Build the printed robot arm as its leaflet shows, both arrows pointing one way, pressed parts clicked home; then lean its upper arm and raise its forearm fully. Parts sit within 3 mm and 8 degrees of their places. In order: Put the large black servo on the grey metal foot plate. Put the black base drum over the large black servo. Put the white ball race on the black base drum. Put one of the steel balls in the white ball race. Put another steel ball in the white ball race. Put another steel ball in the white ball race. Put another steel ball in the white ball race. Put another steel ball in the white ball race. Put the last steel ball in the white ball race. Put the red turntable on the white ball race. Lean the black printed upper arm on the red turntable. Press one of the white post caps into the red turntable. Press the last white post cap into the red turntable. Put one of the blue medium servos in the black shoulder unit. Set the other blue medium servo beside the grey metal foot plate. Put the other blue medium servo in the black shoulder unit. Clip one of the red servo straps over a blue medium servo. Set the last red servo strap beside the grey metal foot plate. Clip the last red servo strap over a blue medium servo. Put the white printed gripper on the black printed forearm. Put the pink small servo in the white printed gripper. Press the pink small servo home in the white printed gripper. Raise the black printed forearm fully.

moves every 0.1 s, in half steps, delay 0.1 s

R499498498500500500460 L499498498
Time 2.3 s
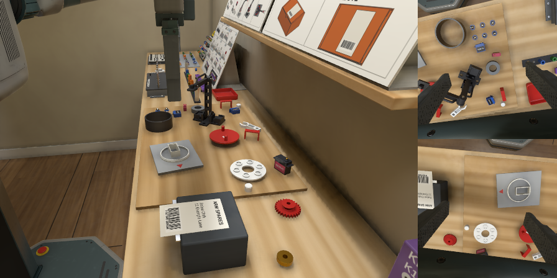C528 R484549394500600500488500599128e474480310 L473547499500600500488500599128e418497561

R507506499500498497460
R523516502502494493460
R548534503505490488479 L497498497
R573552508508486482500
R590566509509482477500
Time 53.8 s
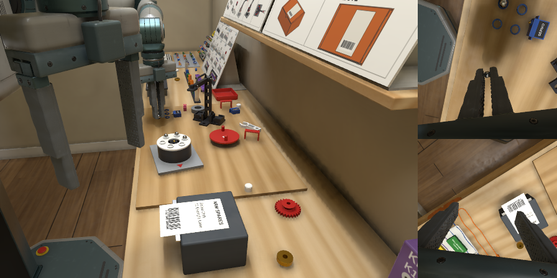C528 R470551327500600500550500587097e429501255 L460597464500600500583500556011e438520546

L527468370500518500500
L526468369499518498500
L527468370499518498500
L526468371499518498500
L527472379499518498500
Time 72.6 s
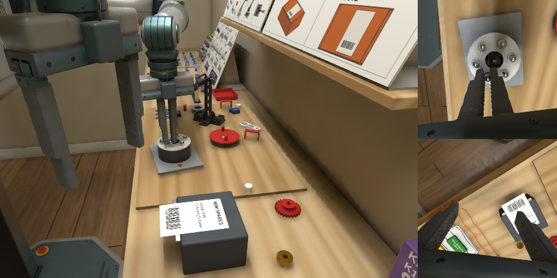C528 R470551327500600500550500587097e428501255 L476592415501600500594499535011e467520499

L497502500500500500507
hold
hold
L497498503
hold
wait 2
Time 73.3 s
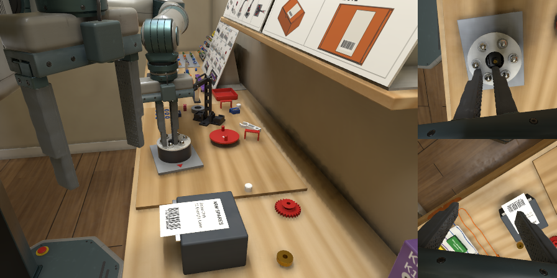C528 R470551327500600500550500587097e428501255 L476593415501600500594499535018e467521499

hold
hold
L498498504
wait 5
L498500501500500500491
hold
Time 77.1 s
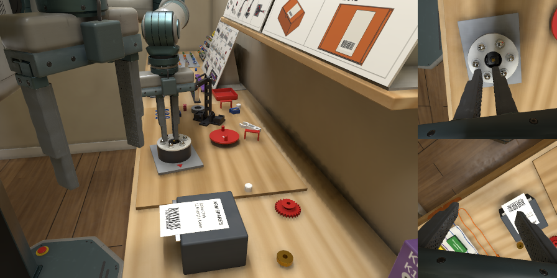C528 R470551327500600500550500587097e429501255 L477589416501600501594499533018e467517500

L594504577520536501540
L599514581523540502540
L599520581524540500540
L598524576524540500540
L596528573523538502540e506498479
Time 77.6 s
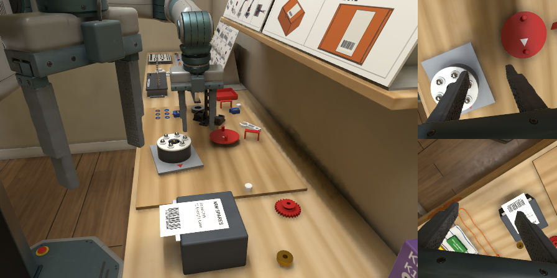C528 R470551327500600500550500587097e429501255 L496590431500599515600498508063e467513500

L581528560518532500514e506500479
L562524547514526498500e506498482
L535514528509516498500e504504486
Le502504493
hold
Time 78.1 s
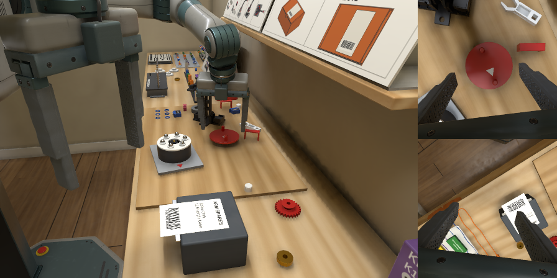C528 R470551327500600500550500587097e428501255 L512595442504596526599500485107e468513497

hold
hold
L498512504
L498526507502500499500
L498542513
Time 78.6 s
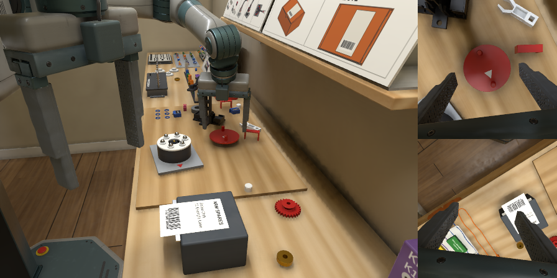C528 R470551327500600500550500587097e428501255 L513596443505596527599500484107e468513497

L499546514
L498542513
L498530510
L500516506
hold
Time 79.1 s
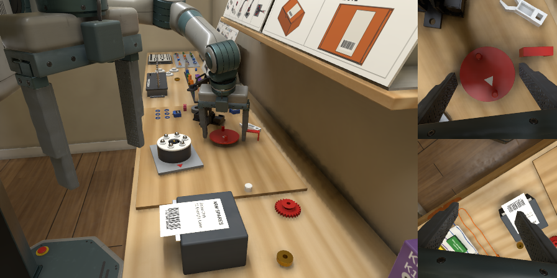C528 R470551327500600500550500587097e428501255 L513605445505596528599500484107e468519498

hold
hold
L497498503499500498473
hold
hold
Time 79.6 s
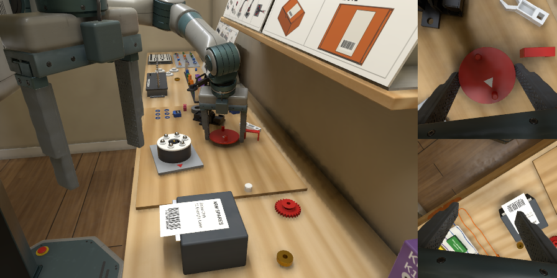C528 R470551327500600500550500587097e428501255 L513606445505596527599499484090e467519498

L498498501500500500500
hold
hold
hold
L495482491
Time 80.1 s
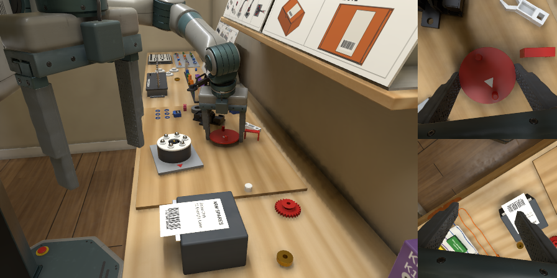C528 R470551327500600500550500587097e428501255 L513606445505596527599499484090e467519498

L490466479
L470446465e508466482
L446438457500498500500
L421432452500494500500
L404436448500490503500
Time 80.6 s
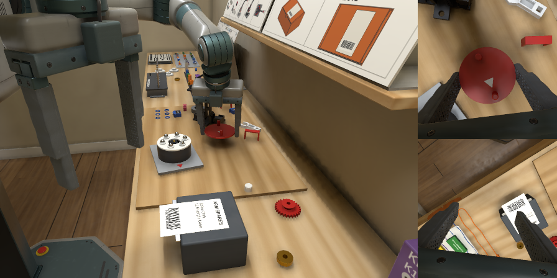C528 R470551327500600500550500587097e428501255 L508597439506596528599498485090e468515496

L396442442500482503500
L392452437500476503500
L391458433500472500500
L397466436500472500500
L420490450501478502500e509502455
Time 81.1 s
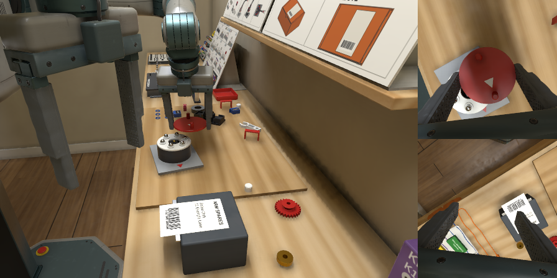C528 R470551327500600500550500587097e429501255 L486586426502596528600498499090e470510491

Re500492500 L450514470500486503500
L475522487500492503500
hold
hold
hold
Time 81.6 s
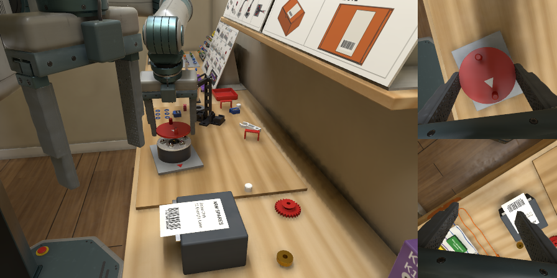C528 R470551327500600500550500587097e428500255 L478588421498596528600499508090e471511486

hold
L497506503
L497512503500500497500
L497520503
L497520503
L497522503
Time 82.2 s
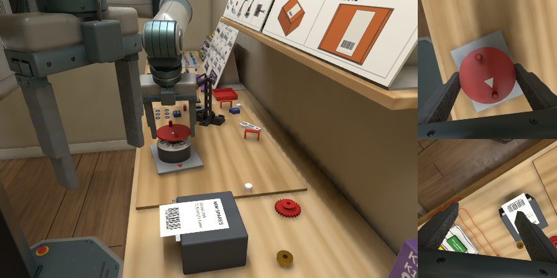C528 R470551327500600500550500587097e428500255 L478590421499596528600498508090e471512486

L497520503
L498514501
hold
hold
hold
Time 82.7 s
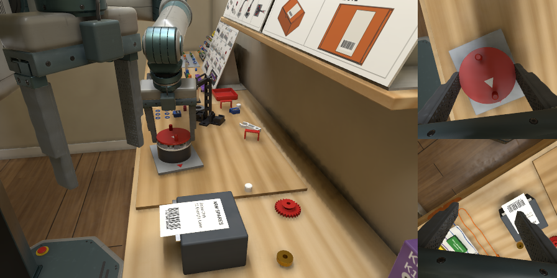C528 R470551327500600500550500587097e428500255 L478593421499596528600499508090e471514485

L497512503
R498498501 L497516503497500500500
L498522504
L498526504
L498526504497500500500
L498524504
L497512503
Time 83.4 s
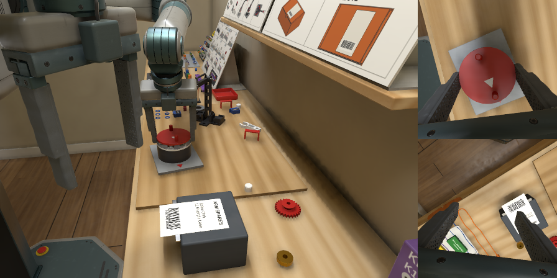C528 R469551327500600500550500587097e428500255 L478593421499596528600499508090e470514485

L497500503500500500500
L497496503
L496492501
hold
hold
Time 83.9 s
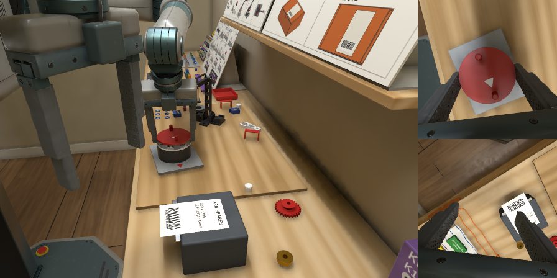C528 R470551327500600500550500587097e428500255 L478593421499596528600499508090e470514486

hold
hold
L497488500
L497484500502502499500
L498468501502504499500
L501452504502508499500
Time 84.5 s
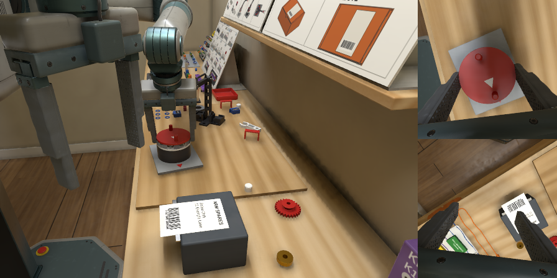C528 R470551327500600500550500587097e428500255 L478593421499596528600499508090e471514486

L504454510500520500500
L506470516501534502500
L507478520503544500500
L508484522502546499500
L508486522502548499500
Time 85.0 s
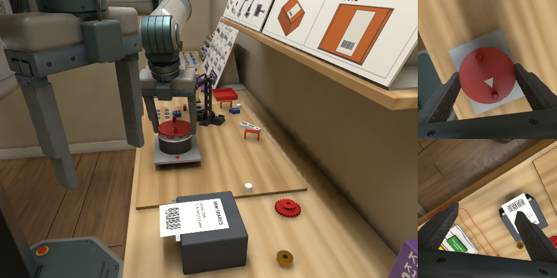C528 R470551327500600500550500587097e428500255 L479588423505596528599499487090e470510488

L507492523501548502500
L507494523501548502500
L508494522501546502500
L508494522502548499500
L508492522502548499500
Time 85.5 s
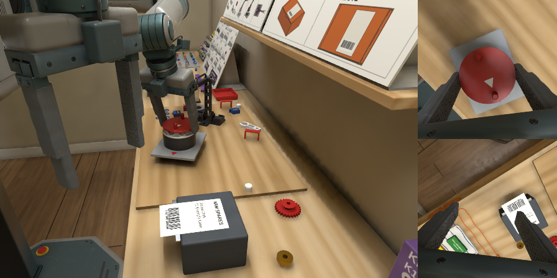C528 R470551327500600500550500587097e428500255 L482588428514596525588499453090e469508494

L508492522502548499500
L506492522500548500500
L507494520500548500500e487488543
L506492522500548500500e486486542
L507492520502548499500e486482542
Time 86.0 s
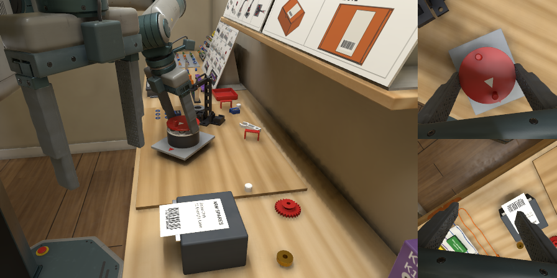C528 R470551327500600500550500587097e428500255 L484589432522596518566499425090e467507503

L506492522502546499500e484482543
L506494519502544499500
L504494517502540499500
L502504511502528499500
L499512508500516500500
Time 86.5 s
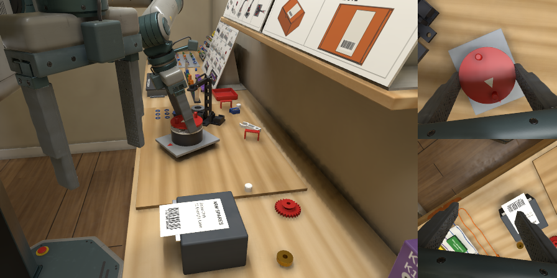C528 R470551327500600500550500587097e428500255 L486589436527596510538499407090e463505511

L498514504
L498506501
hold
L496492501
hold
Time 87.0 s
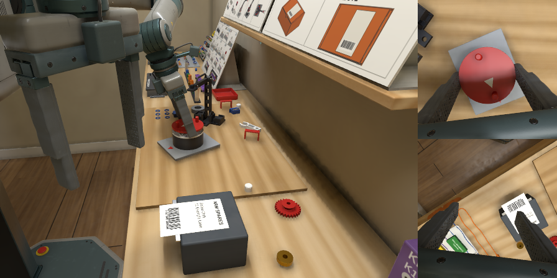C528 R470551327500600500550500587097e428500255 L486593437527596509534499406090e462507513

hold
L498498501500500500510
L498498501500500500507
hold
hold
L494492502
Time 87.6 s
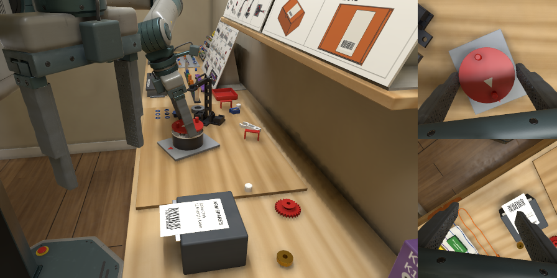C528 R470551327500600500550500587097e428500255 L486592437527596509534499406097e462507513

L490474501
L485454498
L482440497500498500500
L484438503502492499500
L489442512503484497500
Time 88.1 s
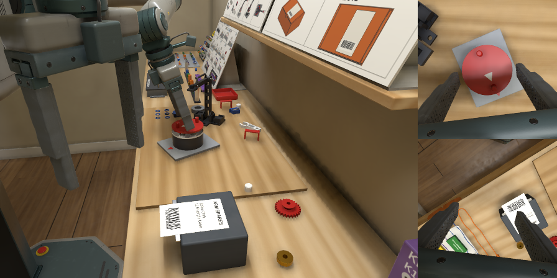C528 R470551327500600500550500587097e428500255 L484585436527596509534499406097e462503513

L497446521503474497460
L502442530505464496460
L512436538503458495460
L521432545505456493478
L530436556506458495500
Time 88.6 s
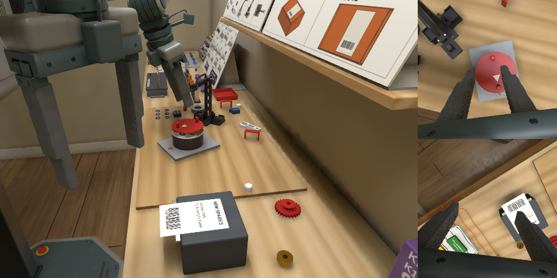C528 R470551327500600500550500587097e428500255 L485573442527595517554500416035e462495513

L541440565506458495500
L542450575506458495500
L539460585506458495500e480474528
L531476597506458495500e474482541
L527488607506460495500
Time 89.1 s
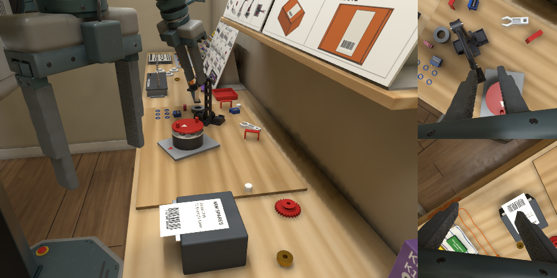C528 R470551327500600500550500587097e428500255 L493562456523593529578501437035e458488518

L518498603506464495500
L512500587505470496500
L507500560502480496500
hold
hold
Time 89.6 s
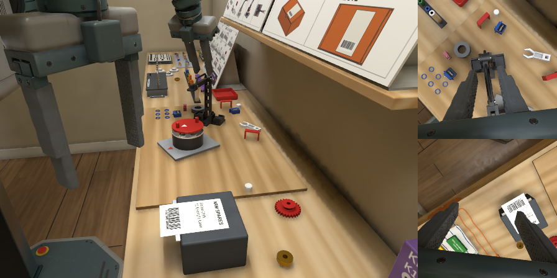C528 R470551327500600500550500587097e428500255 L497562474518592536590500456035e452487527

hold
hold
L501516510503500500500
L504536517
L508560527
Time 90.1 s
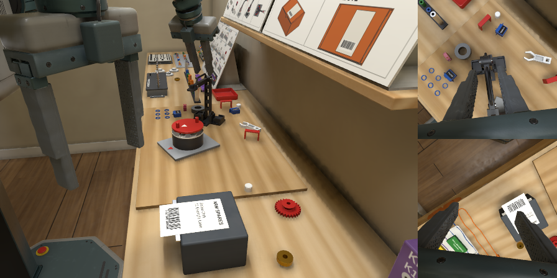C528 R470551327500600500550500587097e428500255 L497563475518591537590500457035e452487528

L512572532
L513576534
L512574532
L510558526
L506540519
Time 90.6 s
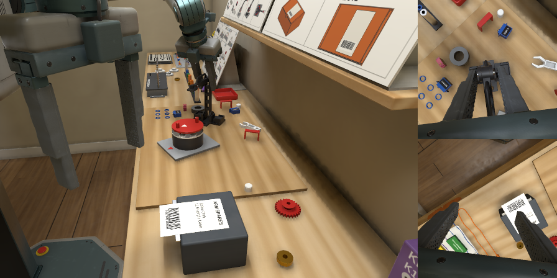C528 R470551327500600500550500587097e428500255 L500578482517591537590500457035e452496531

L502522511
Le500498500
hold
hold
hold
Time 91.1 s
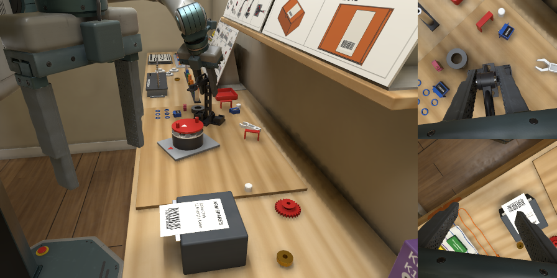C528 R470551327500600500550500587097e428500255 L501582484518591537590500457035e451499532

L497498500500500500474
hold
hold
hold
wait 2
L498480501
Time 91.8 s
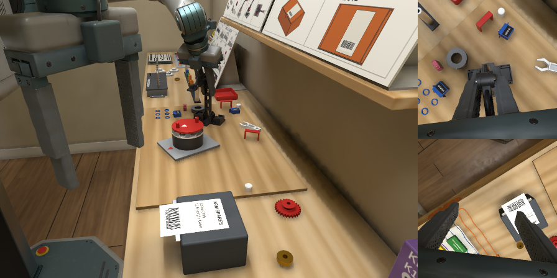C528 R470551327500600500550500587097e428500255 L501582483518591537590500457020e451499531

L496460498
L491430487
L482414470500502500500
L477414443500514500500
L472426416500526500500
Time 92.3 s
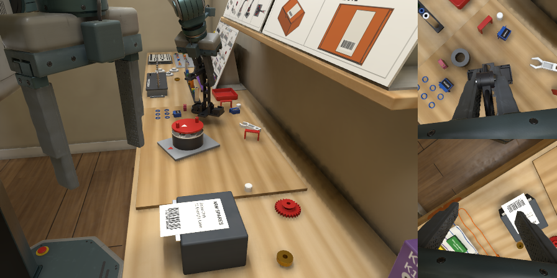C528 R470551327500600500550500587097e428500255 L500571480518591537590500456020e451494531

L468442396500536500500
L467452386500540500500
L467460383500542500500e532464430
L466462381500544500500e532470427
L464462383500544500500e529470427
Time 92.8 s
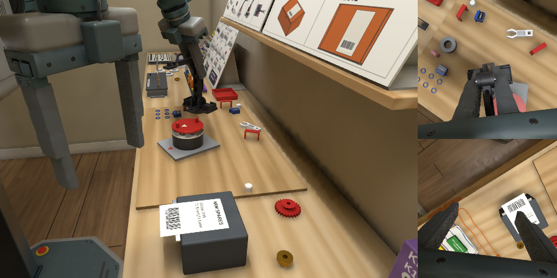C528 R470551327500600500550500587097e428500255 L493560458528591531575500434020e456486520

L465468390498540501500e526478430
L473492417498530501500
L484514451498518501500
L493522480500510500500
hold
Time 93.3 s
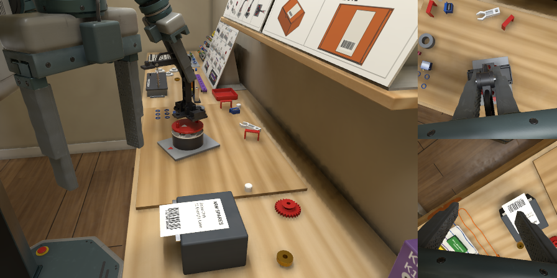C528 R470551327500600500550500587097e428500255 L488557439534591524557501418020e462481507

hold
hold
hold
L496504501498500501500
L496510501
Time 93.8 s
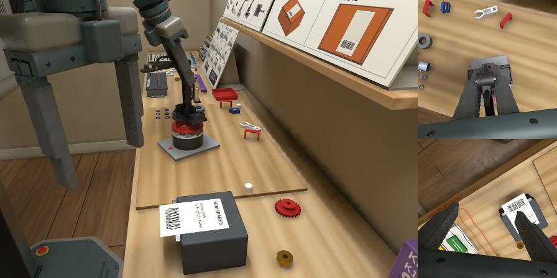C528 R470551327500600500550500587097e428500255 L488559438534591524556501417020e462483506

L496516501
L496518501
L496518501499500498500
L497518503
L497518503
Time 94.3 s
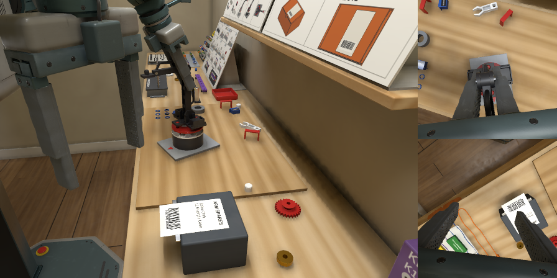C528 R470551327500600500550500587097e428500255 L488563438534591523556500417020e463485506

L498516501
L498510501
L498504501
hold
hold
L498500501
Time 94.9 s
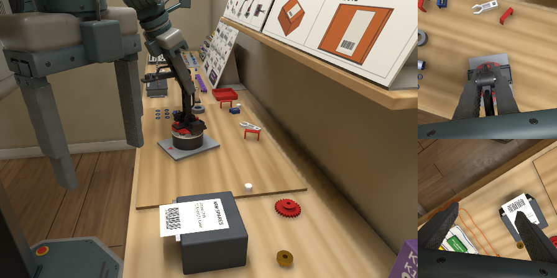C528 R470551327500600500550500587097e428500255 L488565438534591523556500417020e463487506

L498500501498500501510
L498498501
hold
hold
L496494501
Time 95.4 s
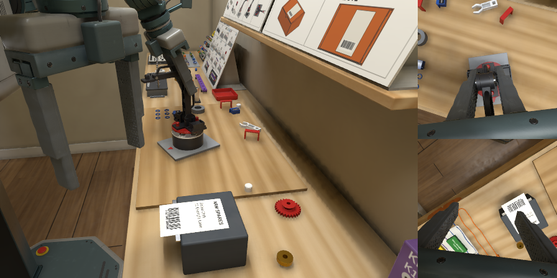C528 R470551327500600500550500587097e428500255 L488565438533591523556500417030e463487506

L490480498
L483462493
L475442487
L471432485
L469426482
